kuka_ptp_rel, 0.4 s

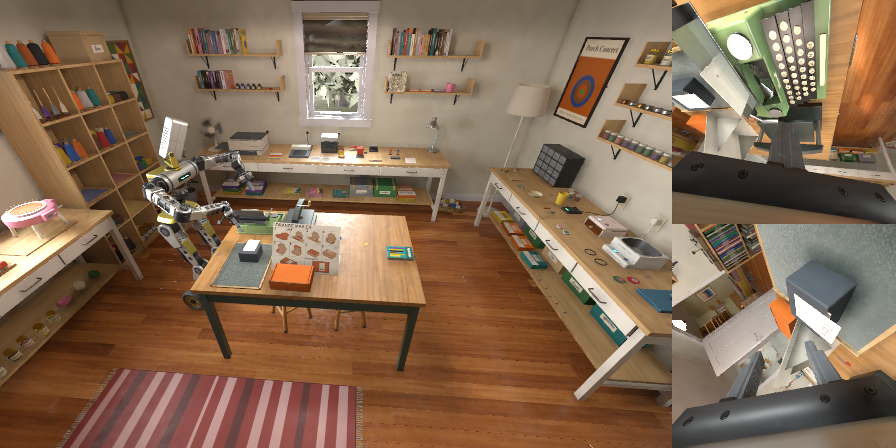R joints 75 21 -102 95 11 -102 45, 566 -152 187, 78 -50 -37, -9 50 -86, 57. L joints 76 66 -72 125 64 -72 46, 466 225 263, 55 -15 -82, 26 97 0, 0. Torso joints 431. Base. Camera 1545 -1429 1234, -21 80 -56, 97 25 0

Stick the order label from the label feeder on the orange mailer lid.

R: PTP_REL {A1 -4.12, A2 -3.30, A3 -1.26, A4 -6.90, A5 -2.73, A6 3.19, A7 2.11}
L: GRIP(3.6)
